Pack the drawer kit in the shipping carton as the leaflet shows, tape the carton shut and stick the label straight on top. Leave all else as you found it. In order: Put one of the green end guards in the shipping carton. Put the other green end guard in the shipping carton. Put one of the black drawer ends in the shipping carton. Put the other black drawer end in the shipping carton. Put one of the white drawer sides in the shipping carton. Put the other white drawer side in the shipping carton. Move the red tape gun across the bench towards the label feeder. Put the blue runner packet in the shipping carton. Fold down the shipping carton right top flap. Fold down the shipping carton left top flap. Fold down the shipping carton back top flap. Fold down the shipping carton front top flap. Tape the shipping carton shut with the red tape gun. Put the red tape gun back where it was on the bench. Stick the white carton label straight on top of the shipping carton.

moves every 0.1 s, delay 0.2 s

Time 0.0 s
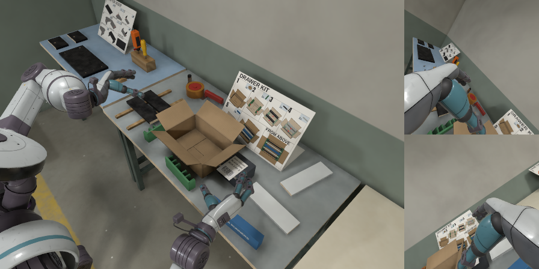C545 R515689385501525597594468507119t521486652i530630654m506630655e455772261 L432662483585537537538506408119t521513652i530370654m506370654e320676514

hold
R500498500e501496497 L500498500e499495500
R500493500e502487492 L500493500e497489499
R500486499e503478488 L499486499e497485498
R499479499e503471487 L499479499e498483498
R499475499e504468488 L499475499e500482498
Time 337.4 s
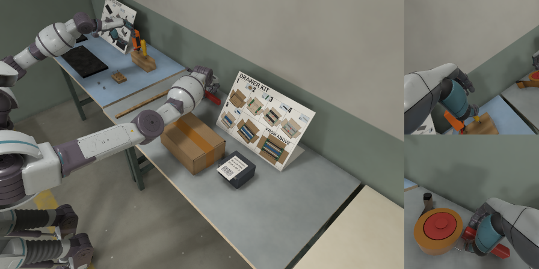C545 R507744578484597516569500572039t521528653i530587654m506587654e443689450 L396686627542587527428550452036t521470653i530414655m505414654e254693561

R505475496 L500500500
R507461492
R507458484501500499500
R505467473502501497500e532510458
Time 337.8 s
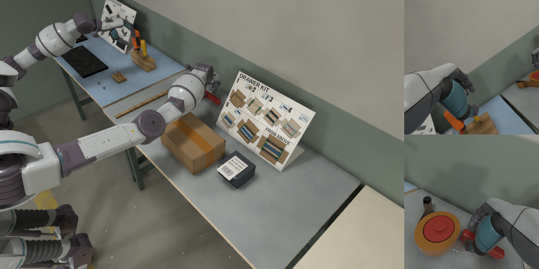C545 R508737577484597516569500572038t521529653i530587654m506587654e444688449 L396686627542587527428550452036t521470653i530414655m505414654e254693561

R503479463502502495500
R501484454503502494500
R499485448504501493500
R499486443504501493500
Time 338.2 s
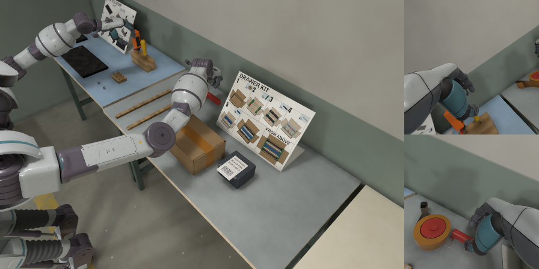C545 R510724566490598519571494570038t522529653i530587654m506587654e455691434 L396686627542587527428550452036t521470653i530414655m505414654e254693561

R499486443504502493500
R500486443503502493500e517512437
R500487444503502492500e514509438
R500487444503502492500e511507439
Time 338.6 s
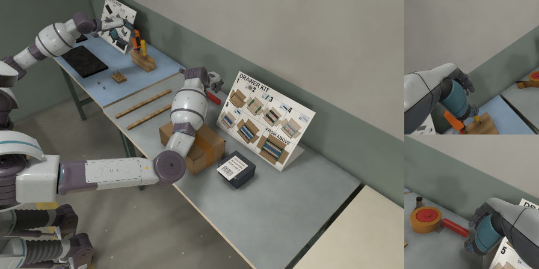C545 R510718544502597525571481567038t521529653i530587654m506587654e465701407 L396685627542587527428550452036t521470653i530414655m505414654e254693561

R499488444503502493500e508507440
R499486443503502493500e505504440
R500486443504502492500e502503440
R500486444504502492500e500501440
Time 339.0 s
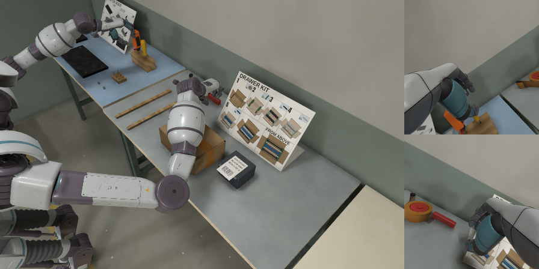C545 R510712522515594529570469564038t521529653i530587654m506587654e470704382 L396686627542587527428550452036t521470653i530414655m505414654e254693561

R500488444503502492500e498499440
R500487444503502492500e496496440
R500487444503502492500e493494439
R500487444504502492500e490491439
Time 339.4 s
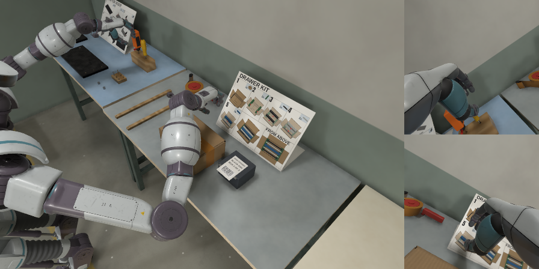C545 R510706500527590534568457560038t521529653i530587654m506587654e470705358 L396686627542587527428550452036t521470653i530414655m505414654e254693561

R500487444504502492500
R500487444504502492500
R500488445503502493500
R500489453503502494500
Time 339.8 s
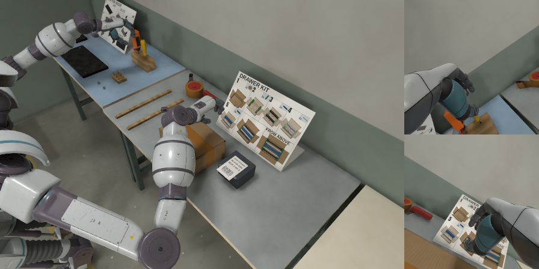C545 R510700478539584538564446555038t521529653i530587654m506587654e466702334 L396685627542587527428550452036t521470653i530414655m505414654e254693561

R500492464502502495500
R500496480501501497500
R501499492
hold
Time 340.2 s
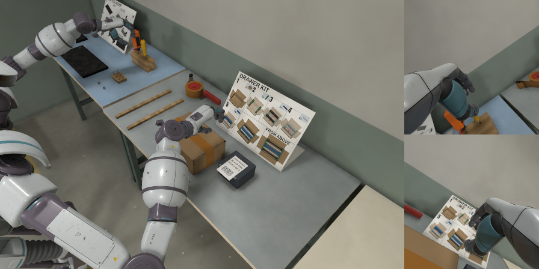C545 R510696460547579540560439551038t521529653i530587654m506587654e459696314 L396685627542587527428550452036t521470653i530414655m505414654e254693561

hold
hold
B499499500
B495494500
B489487501
